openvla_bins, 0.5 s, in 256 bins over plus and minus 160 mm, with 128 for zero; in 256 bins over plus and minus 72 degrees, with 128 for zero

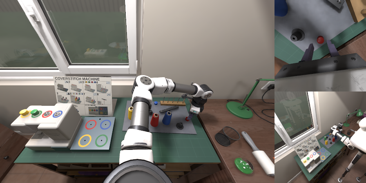R 371 168 701, 0 75 66, 49 -58 65, 46. Base. Head 0 42. Camera 659, 0 -74 -67

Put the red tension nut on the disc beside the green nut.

128 147 146 128 128 128 106 128 128 128 128 128
